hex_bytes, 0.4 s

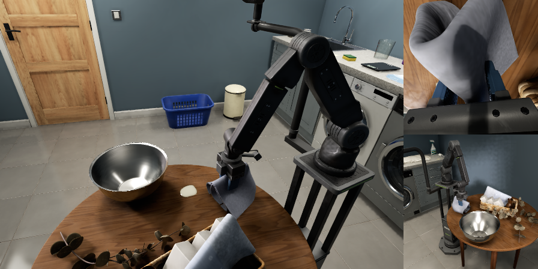R 109 604 645, -1 100 0, 48 0 -88, 43. Camera 688, 1 53 85, 100 -2 0

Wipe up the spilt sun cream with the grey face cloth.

800800800800800800A5F
